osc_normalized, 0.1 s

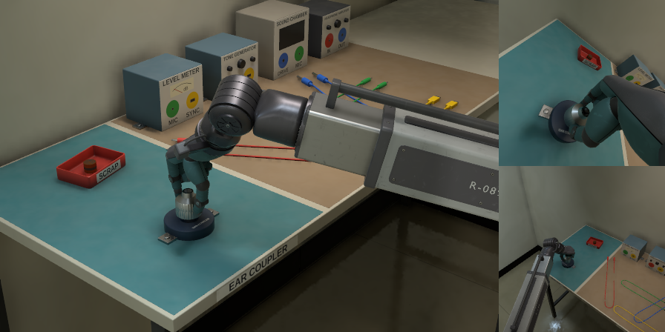R 699 44 51, 0 1 -100, 86 -52 -1, 16, tips 14 20 121, 15 70 123, 7 33 70, -8 29 64, -17 31 57. Base. Camera 214 1041 695, 31 -83 -47, -94 -35 0

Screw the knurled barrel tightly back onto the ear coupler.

[-0.001, -0.003, -0.001, 0.002, -0.005, -0.251, 0.97, 0.000, 0.000, 0.000, 0.000, 0.000, 0.000, 0.000, 0.000, 0.000, 0.000, 0.000, 0.000, 0.000, 0.000, 0.000, 0.000, 0.000, 0.000]
